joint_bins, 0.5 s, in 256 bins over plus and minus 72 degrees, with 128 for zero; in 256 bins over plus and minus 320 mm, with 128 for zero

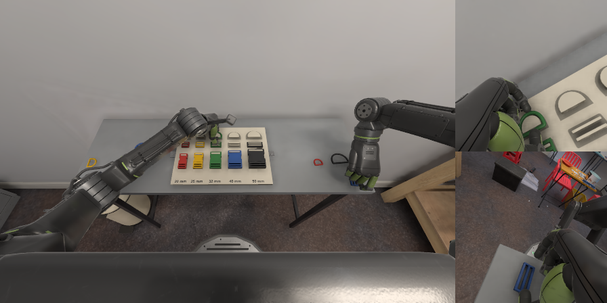R joints 84 61 -113 85 104 -99 -147, 342 -424 22, -4 -14 -99, -99 14 2, 32, tips 16 14 109, 16 80 109, 6 43 74, -10 40 66, -22 39 60. L joints 39 22 -54 98 21 -74 58, 519 39 11, -2 -19 -98, -100 2 1, 16, tips 18 -25 107, 18 -67 108, 6 -45 64, -10 -42 58, -22 -41 52. Torso joints 415. Base. Head 0 57. Camera 92 -2 570, 54 0 -84, 0 -100 0

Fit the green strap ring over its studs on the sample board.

122 124 128 123 127 133 126 88 128 128 128 128 128 128 128 128 128 128 128 128 128 128 128 128 128 128 128 128 128 128 62 128 131 129 128 124 129 128 128 128 128 128 128 128 128 128 128 128 128 128 128 128
